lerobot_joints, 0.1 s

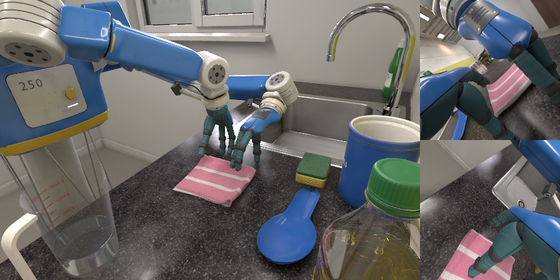R joints 110 -1 -105 59 -51 54 153, 474 226 38, 4 -39 -92, -7 92 -39, 96, tips 15 -12 123, 21 104 125, 4 110 124. L joints 32 50 -18 77 113 -81 -75, 569 234 36, 4 -40 -92, -7 91 -40, 96, tips 15 19 120, 21 -104 125, 4 -107 125. Torso joints 613. Camera 865 -225 384, -59 66 -46, 76 64 -6
{"right_j1.pos": 109.8, "right_j2.pos": -1.1, "right_j3.pos": -104.7, "right_j4.pos": 58.5, "right_j5.pos": -51.1, "right_j6.pos": 53.8, "right_j7.pos": 153.2, "right_grip.pos": 100, "right_thumb_x.pos": 15.3, "right_thumb_y.pos": -11.8, "right_thumb_z.pos": 123.1, "right_index_x.pos": 20.7, "right_index_y.pos": 104.0, "right_index_z.pos": 124.8, "right_middle_x.pos": 4.3, "right_middle_y.pos": 109.9, "right_middle_z.pos": 124.4, "left_j1.pos": 32.4, "left_j2.pos": 50.0, "left_j3.pos": -18.0, "left_j4.pos": 77.3, "left_j5.pos": 113.3, "left_j6.pos": -80.6, "left_j7.pos": -74.7, "left_grip.pos": 100, "left_thumb_x.pos": 15.2, "left_thumb_y.pos": 19.1, "left_thumb_z.pos": 120.3, "left_index_x.pos": 20.9, "left_index_y.pos": -104.1, "left_index_z.pos": 124.8, "left_middle_x.pos": 4.4, "left_middle_y.pos": -106.6, "left_middle_z.pos": 125.0, "t1.pos": 613.2}

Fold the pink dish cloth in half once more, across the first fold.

{"right_j1.pos": 108.8, "right_j2.pos": -3.3, "right_j3.pos": -105.3, "right_j4.pos": 55.2, "right_j5.pos": -50.8, "right_j6.pos": 56.2, "right_j7.pos": 152.0, "right_grip.pos": 100, "right_thumb_x.pos": 15.4, "right_thumb_y.pos": -12.1, "right_thumb_z.pos": 123.3, "right_index_x.pos": 20.8, "right_index_y.pos": 106.7, "right_index_z.pos": 124.2, "right_middle_x.pos": 3.3, "right_middle_y.pos": 121.5, "right_middle_z.pos": 123.1, "left_j1.pos": 32.2, "left_j2.pos": 48.8, "left_j3.pos": -17.9, "left_j4.pos": 75.2, "left_j5.pos": 114.1, "left_j6.pos": -81.1, "left_j7.pos": -76.5, "left_grip.pos": 97, "left_thumb_x.pos": 16.2, "left_thumb_y.pos": 9.1, "left_thumb_z.pos": 123.2, "left_index_x.pos": 21.4, "left_index_y.pos": -105.0, "left_index_z.pos": 124.5, "left_middle_x.pos": 4.4, "left_middle_y.pos": -106.7, "left_middle_z.pos": 124.9, "t1.pos": 612.1}
